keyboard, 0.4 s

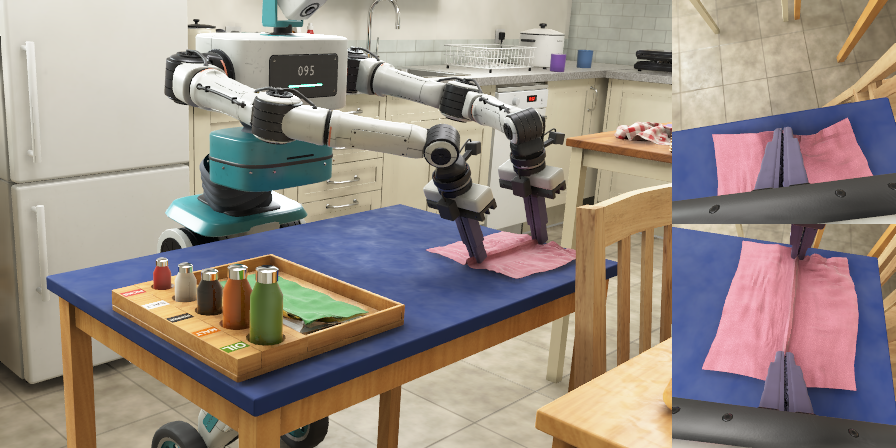R 291 461 1515, 37 87 34, 67 0 -74, 2. L 444 460 1652, 27 93 25, 67 0 -74, 2. Base. Camera 480, 1 26 97, 100 -3 0

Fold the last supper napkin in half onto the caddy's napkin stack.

R> r20 w1 x2 L> a1 r18 x2
